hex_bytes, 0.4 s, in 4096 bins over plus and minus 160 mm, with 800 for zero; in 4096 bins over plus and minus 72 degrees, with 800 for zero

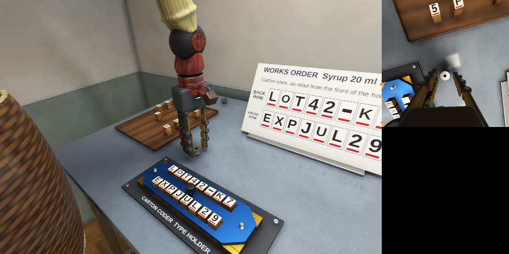R -14 336 496, 0 100 -1, 83 1 56, 42. Base. Camera 370, -4 49 87, 100 9 0

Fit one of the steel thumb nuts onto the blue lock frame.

8007F981B806800800FF4800800800
